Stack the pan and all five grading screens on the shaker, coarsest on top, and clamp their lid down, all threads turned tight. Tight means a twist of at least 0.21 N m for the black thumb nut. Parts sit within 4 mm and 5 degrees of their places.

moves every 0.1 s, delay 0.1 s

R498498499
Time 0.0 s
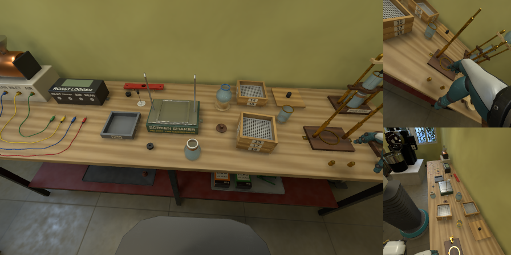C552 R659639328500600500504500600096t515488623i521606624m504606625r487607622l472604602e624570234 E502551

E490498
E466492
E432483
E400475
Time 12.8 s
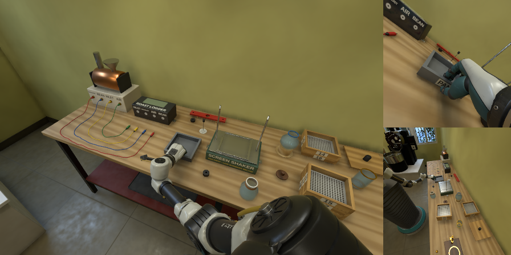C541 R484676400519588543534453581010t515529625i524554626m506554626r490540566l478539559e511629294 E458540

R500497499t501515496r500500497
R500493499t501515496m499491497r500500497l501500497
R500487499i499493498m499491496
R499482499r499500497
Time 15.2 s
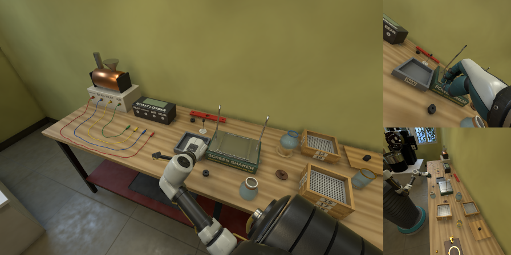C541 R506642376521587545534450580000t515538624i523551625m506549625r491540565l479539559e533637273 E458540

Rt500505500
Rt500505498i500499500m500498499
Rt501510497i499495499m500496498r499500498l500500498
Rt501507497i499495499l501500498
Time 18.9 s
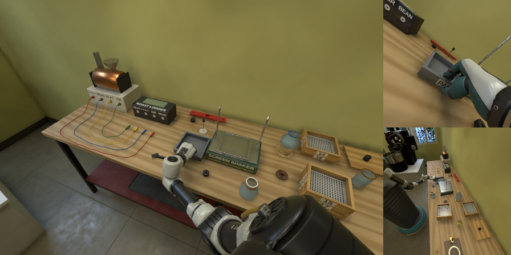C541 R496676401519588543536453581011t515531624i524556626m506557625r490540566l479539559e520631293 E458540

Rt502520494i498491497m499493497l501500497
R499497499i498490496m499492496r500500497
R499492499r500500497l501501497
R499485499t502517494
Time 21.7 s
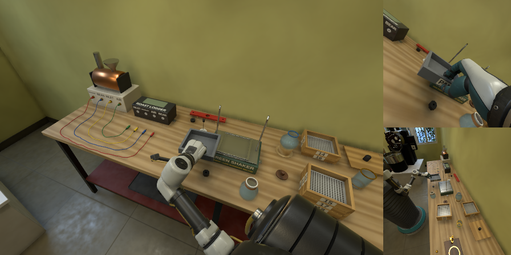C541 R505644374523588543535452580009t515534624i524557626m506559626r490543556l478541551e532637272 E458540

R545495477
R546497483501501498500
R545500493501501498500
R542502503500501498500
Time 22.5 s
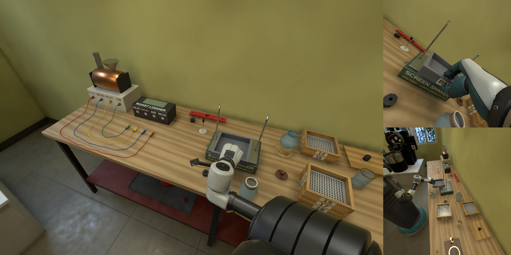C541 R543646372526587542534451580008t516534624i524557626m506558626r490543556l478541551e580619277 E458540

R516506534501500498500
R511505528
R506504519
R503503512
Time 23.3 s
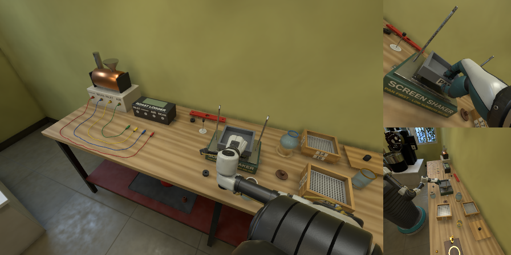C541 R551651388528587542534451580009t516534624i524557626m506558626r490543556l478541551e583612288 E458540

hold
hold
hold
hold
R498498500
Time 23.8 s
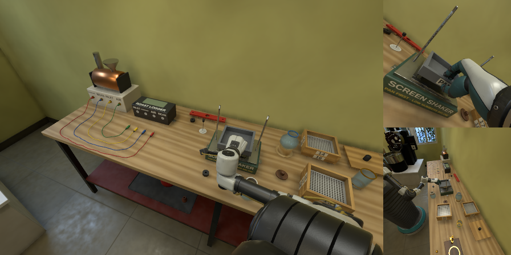C541 R551651388528587542534451580009t516534624i524557626m506558626r490543556l478541551e583612288 E458540

hold
hold
R499497499
R499498499
R500503500501500499500
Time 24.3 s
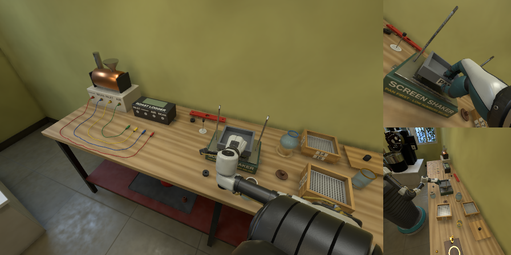C541 R550651388528587542534451580009t516534624i524557626m506558625r490543556l478541551e583612288 E458540

R501509501500501498500
R500510500
R499508500501500499500
R498503502
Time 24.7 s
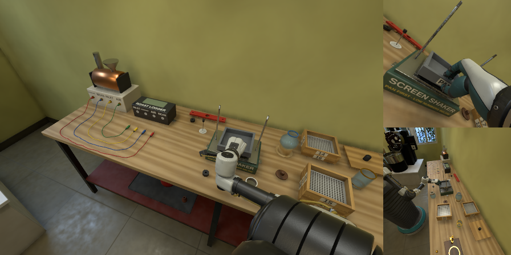C541 R551654388529586541534451580009t516534624i524557626m506558626r490543556l478541551e580615287 E458540

R496500503
R495498504
R495498505
R498500504502500501500
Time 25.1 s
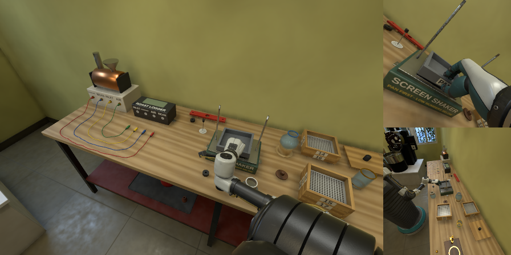C541 R550656389529586541533450580009t516534624i524557626m506558626r490543556l478541551e578617287 E458540

R500503501504500502500
R500503500504499502500
R500503500504499501500
R500501499503499501500
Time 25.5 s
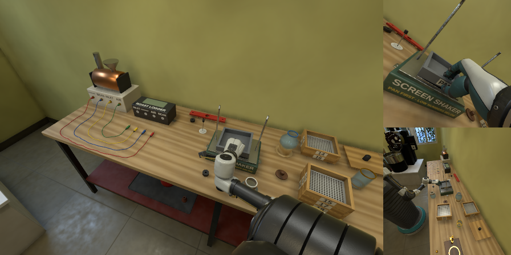C541 R550657391528586544534449579008t514534624i524556625m506558625r490543556l478541551e577618287 E458540

R501500498
R500498498
R500498498
hold
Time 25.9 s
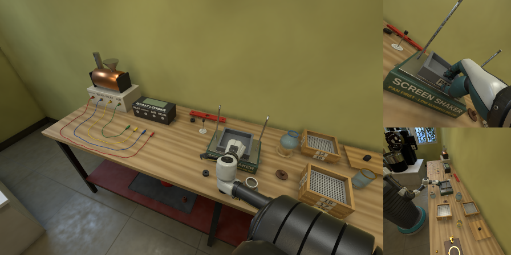C541 R551658390526585546534447578009t515533624i524556625m506558625r490543556l478541551e579617285 E458540

hold
hold
R499498499t502509498i499495499m500495498
Rt501500500i500499500m500499500
Rt500498500i500502500m500502500
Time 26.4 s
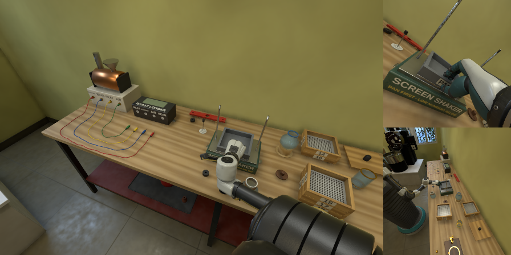C541 R551658390526585546534447578009t515533624i524557626m506558625r490543556l478541551e579617285 E458540

Rt500496499i500504499m500504499
Rt500493499i500511499m500509499r500499502l500499501
Rt500492500i499510500m500509500r500500504l500499504
Rt500497500i499506500m500505500r500499504l500499503
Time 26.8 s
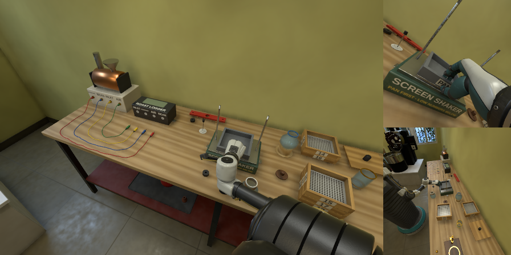C541 R551658390526585547534447577018t515529624i525562625m506562625r490543556l478541551e579617285 E458540

Rr500497504l501499505
R499495499r500498504l501499504
R499489499r500498504l501499504
R499481500r500500502
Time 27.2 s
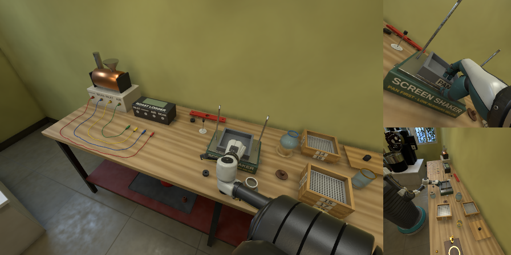C541 R551658389526585547534447577027t515526624i524568625m506567625r490540562l478540557e579617285 E458540

R498473500r500500502
R495470498l500500501
R491472495r500500502
R488476495
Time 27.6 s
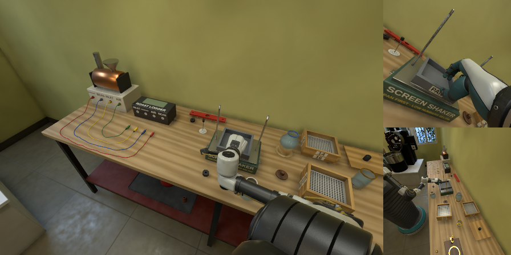C541 R551650389526585547534447577027t515526624i524568625m506567625r490540565l479539559e584611289 E458540

R487483495
R490489497
hold
hold
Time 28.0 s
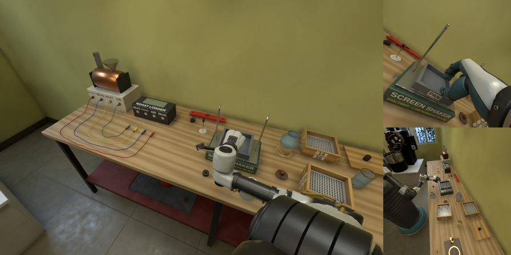C541 R546641387526585547534447577027t515526624i524568625m506567625r490540566l478539560e584611291 E458540

hold
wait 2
R498499500
hold
hold
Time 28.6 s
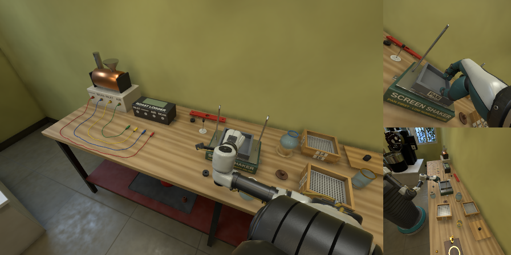C541 R546641388526585547534447577027t515526624i524568625m506567625r490540566l478539560e583611291 E458540

hold
B499499500
B496497500
B491495500
B486492500
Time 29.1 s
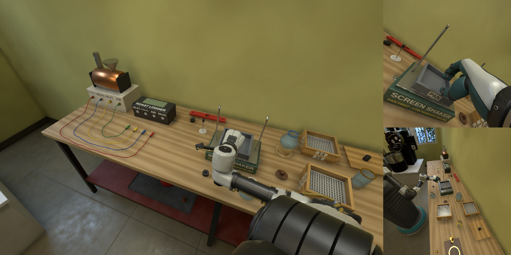C541 R546641388526585547534447577027t515526624i524568625m506567625r490540566l478539560e584611290 E458540

B481488500
B478485500
B474483501
B470481501
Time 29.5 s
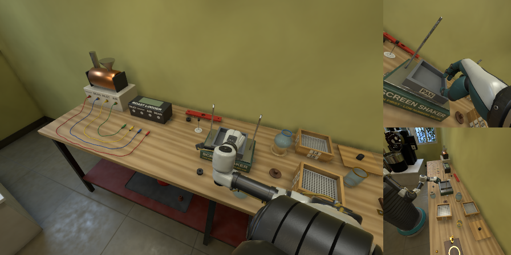C541 R546641388526585547534447577027t515526624i524568625m506567625r490540566l478539560e586611290 E458540

B467479501
B464477500
B462476500
B460475500
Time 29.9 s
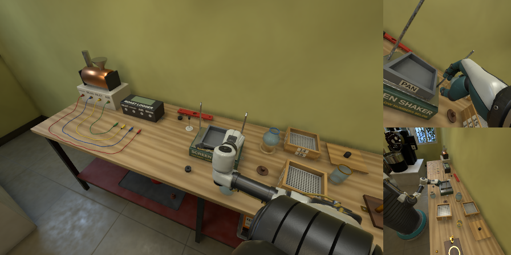C541 R546641388526585547534447577027t515526624i524568625m506567625r490540566l478539560e584611290 E458540

B459474501
B459473501
B459473501
B459474500
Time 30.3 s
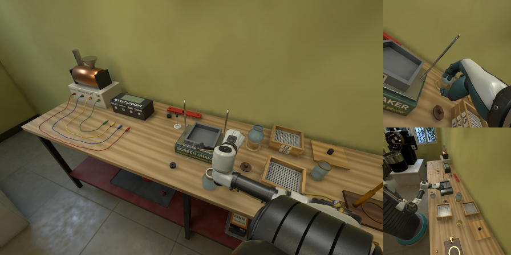C541 R546641388526585547534447577027t515526624i524568625m506567625r490540566l478539560e583611291 E458540

B461475500
B463476500
B465477501
B467479501
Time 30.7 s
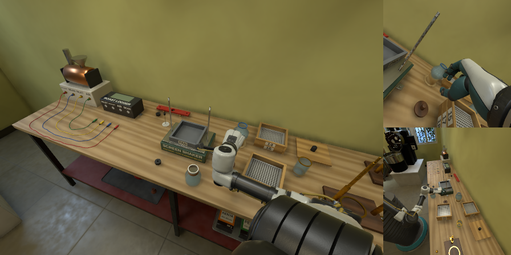C541 R546641388526585547534447577027t515526624i524568625m506567625r490540566l478539560e583611291 E458540

B470481501
B474483500
B478486500
B482489500
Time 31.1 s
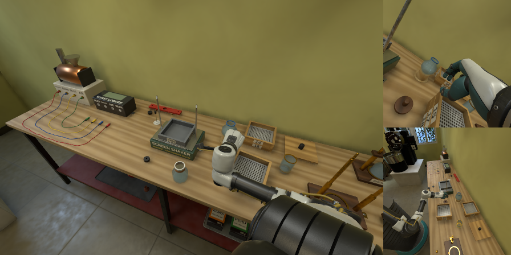C541 R545641388526585547534447577027t515526624i524568625m506567625r490540566l478539560e582611291 E458540

B486492500
B491494500
hold
hold
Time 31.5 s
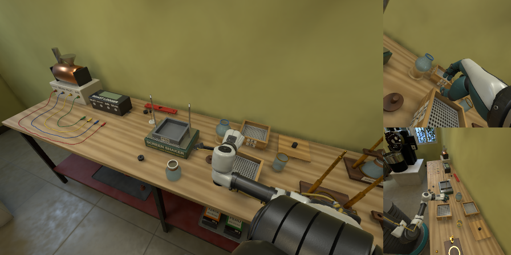C541 R545641388526585547534447577027t515526624i524568625m506567625r490540566l478539560e582611291 E458540

hold
hold
hold
hold
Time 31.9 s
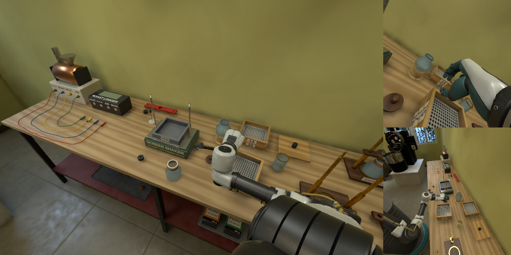C541 R546641387526585547534447577027t515526624i524568625m506567625r490540566l478539560e584611290 E458540

R505501504
R510504510499500500500
R516508517498500501500
R521511523497500502500
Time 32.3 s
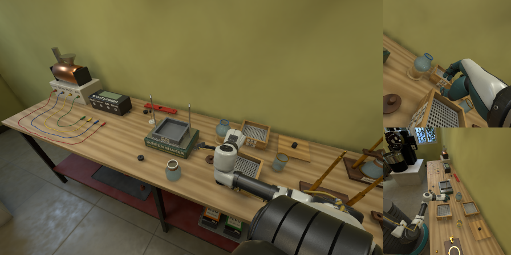C541 R548642390526585546534447578027t515526624i524568625m506567625r490540566l478539560e585609292 E458540

R528513528495501504500
R533514532493501506500
R537512533492501506500
R539510532492501505500
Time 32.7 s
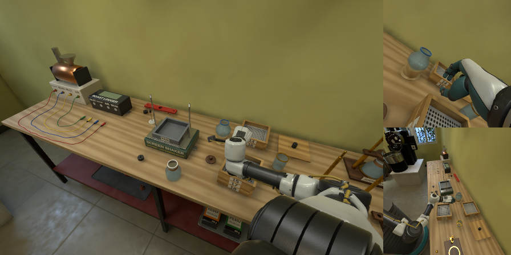C541 R559648401521589540538455581027t515526624i524568625m506567625r490540566l478539560e589599299 E458540

R540508531494501504500
R538508529496501503500
R533508524497500502500
R528508520498500502500
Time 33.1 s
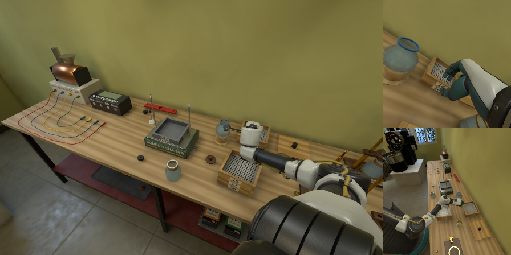C541 R574653412516594531541465584027t515526624i524568625m506567625r490540566l478539560e588595305 E458540

R519506513
R510505508
R505503503
R502501501
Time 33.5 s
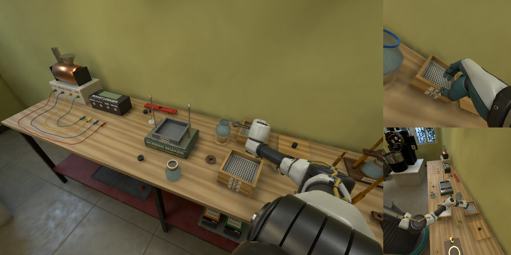C541 R585657420514595529542468585027t515526624i524568625m506567625r490540566l478539560e582599307 E458540

hold
hold
hold
hold
hold
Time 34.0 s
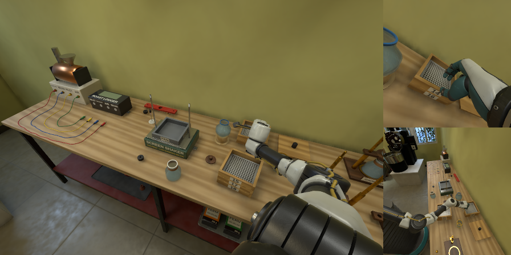C541 R585658421514595529542468585027t515526624i524568625m506567625r490540566l478539560e581600308 E458540

R499497498
hold
R500497498
hold
hold
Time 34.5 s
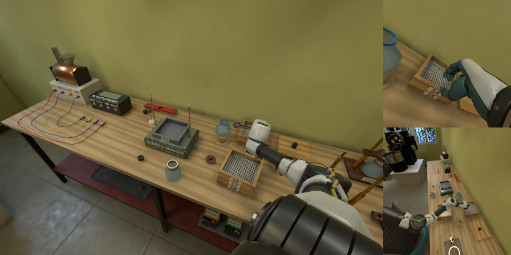C541 R586657420514595529542468585027t515526624i524568625m506567625r490540566l478539560e582600307 E458540

hold
R498505499
R498512498
R498519498500499500500
R499519499
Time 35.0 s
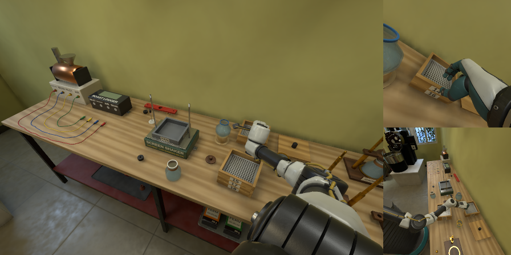C541 R585660420514595529542468585027t515526624i524568625m506567625r490540566l478539560e580602307 E458540

R499517498
R499512498
R499506499
hold
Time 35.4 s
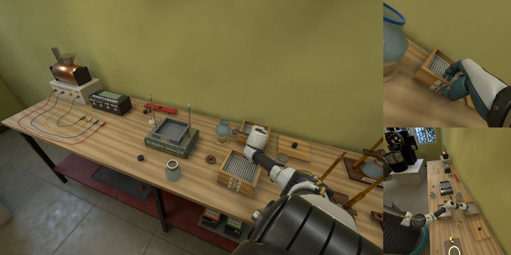C541 R585668420514595529541468585027t515526624i524568625m506567625r490540566l478539560e574608307 E458540

hold
hold
Rt500504500i500495500m500495500
hold
hold
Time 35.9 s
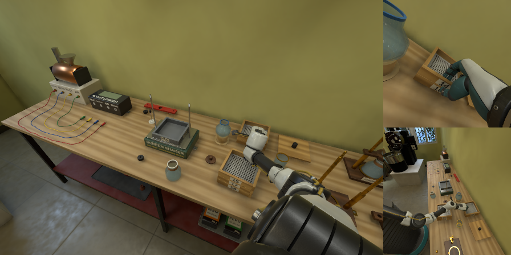C541 R585669420514595529541468585023t516527624i524565625m506565625r490540566l478539560e573608307 E458540

Rt499503500i500495500m500495500
Rt499503500i500495500
Ri500495500m500495500
Rt500503500i500495500m500495500
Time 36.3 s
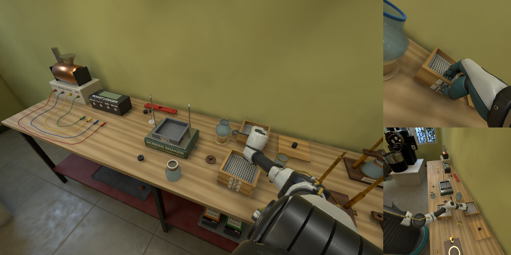C541 R585669420514595529541468585013t515531624i524559625m506559625r490540566l478539560e573608307 E458540

Rt500504500i500495500m500495500
Rt500499500i500495500m500495500
Rt500503499i499498499m500498499
Rt501509497i499496498m500497497r500501498l501500498
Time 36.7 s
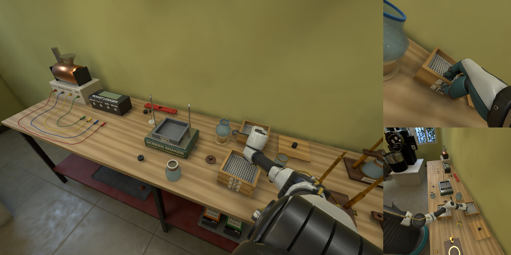C541 R585668420514595529541467585009t515531624i524556626m506556626r490540566l478539560e573608307 E458540

Rt502516495i498495497m500495496r500500497
R499495498t502516495i499494497m500494497l501500497
R499490498i499493497r500500497
R500485499502500498500m499493497r500500497l501500497
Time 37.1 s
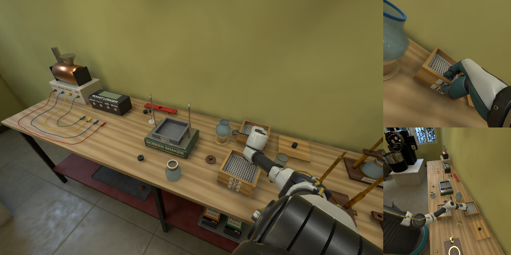C541 R585668420514595529541468585007t515534624i523556625m507556625r490540564l479539558e574608307 E458540

R500483499505500497500r500500497
R499481498507500497500m499492496r500500497l500500498
R498481497508500496500i498492497r500501497l500500498
R498481498508500496500
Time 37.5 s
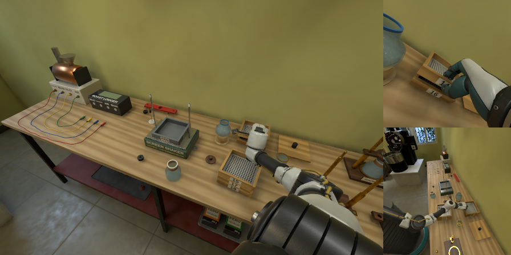C541 R585662420517592535540461583008t515534623i525557626m506557626r490540560l479539554e578605305 E458540

R498485498506500497500t502513496i497490497r500501498l500501498
R498489498504500498500
hold
Rr500501499l500501499
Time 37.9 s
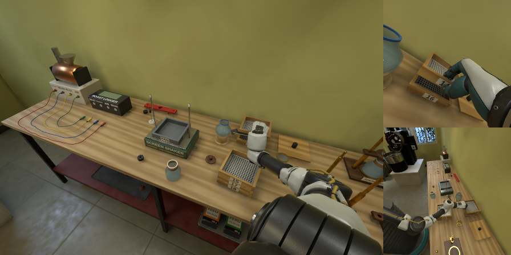C541 R585657420521588542539453580008t515534623i524557626m506557626r490541558l479540552e582603304 E458540

hold
hold
R496490501m499490495r499501499l500501499
R493481504
